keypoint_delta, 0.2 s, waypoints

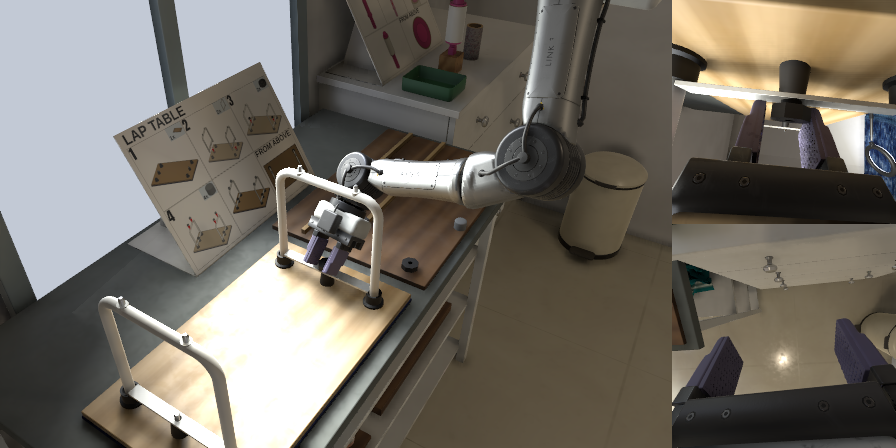R 570 540 1520, -38 91 19, 46 0 89, 94. L -20 689 806, -42 75 -50, 76 -1 -65, 36. Base. Camera 760, 0 60 80, 100 -1 0

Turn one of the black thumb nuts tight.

R499500500499500500499499500 L499498491495500503502500497 B500500500
